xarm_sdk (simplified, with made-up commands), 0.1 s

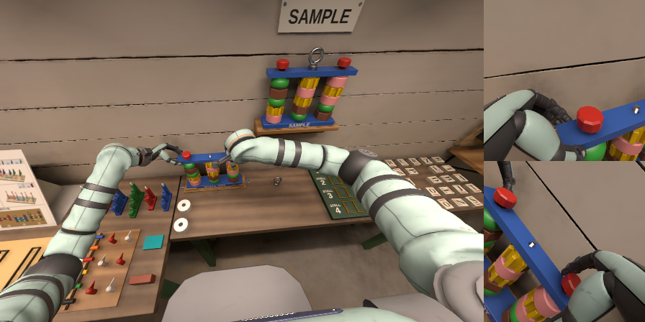R 505 -8 194, 14 2 -99, 97 18 14, 73, tips 13 -2 105, 18 80 106, 8 88 105. L 537 185 179, 0 -70 -71, -100 0 0, 31, tips 13 -17 104, 18 -60 105, 4 -61 105. Base. Head -6 46. Camera 90 -6 633, 67 -7 -74, -10 -99 0
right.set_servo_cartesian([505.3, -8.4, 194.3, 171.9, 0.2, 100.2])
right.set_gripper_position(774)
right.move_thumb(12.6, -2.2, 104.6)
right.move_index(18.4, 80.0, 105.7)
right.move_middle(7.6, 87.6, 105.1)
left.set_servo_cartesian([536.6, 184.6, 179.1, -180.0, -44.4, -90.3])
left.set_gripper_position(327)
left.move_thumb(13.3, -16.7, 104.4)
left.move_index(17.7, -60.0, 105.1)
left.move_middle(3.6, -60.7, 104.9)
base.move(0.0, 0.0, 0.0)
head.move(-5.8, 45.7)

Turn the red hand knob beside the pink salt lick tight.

right.set_servo_cartesian([507.6, -31.4, 194.3, 172.0, 0.1, 99.9])
right.set_gripper_position(766)
right.move_thumb(12.4, -1.3, 104.7)
right.move_index(18.0, 80.1, 105.6)
right.move_middle(5.5, 86.8, 105.3)
left.set_servo_cartesian([536.8, 185.8, 178.6, -180.1, -44.2, -90.2])
left.set_gripper_position(173)
left.move_thumb(12.4, -31.2, 101.4)
left.move_index(17.7, -51.5, 103.1)
left.move_middle(3.6, -57.8, 103.9)
base.move(0.1, -0.2, 0.0)
